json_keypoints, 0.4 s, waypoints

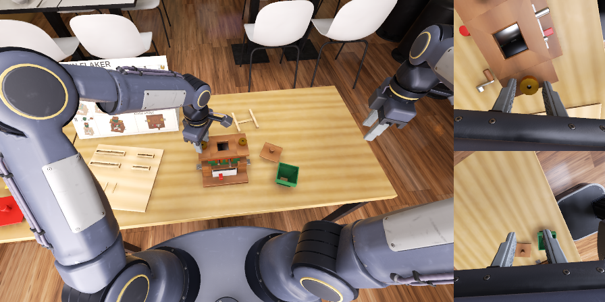R 343 -419 298, -1 0 -100, -92 39 1, 40. L 442 29 158, 0 0 -100, -88 47 0, 40. Base. Camera 41 -9 733, 53 -6 -84, -11 -99 0
{"right": {"points": [343.6, -419.4, 418.5, 370.4, -430.9, 298.3, 315.2, -407.4, 298.7]}, "left": {"points": [441.7, 29.5, 278.2, 415.5, 43.2, 158.1, 467.9, 15.0, 158.2]}, "base": [0.0, 0.0, 0.000]}

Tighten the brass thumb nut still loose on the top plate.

{"right": {"points": [343.4, -419.3, 418.4, 370.2, -430.7, 298.2, 315.0, -407.2, 298.6]}, "left": {"points": [442.4, -25.9, 295.6, 416.1, -12.1, 175.6, 468.6, -40.3, 175.6]}}
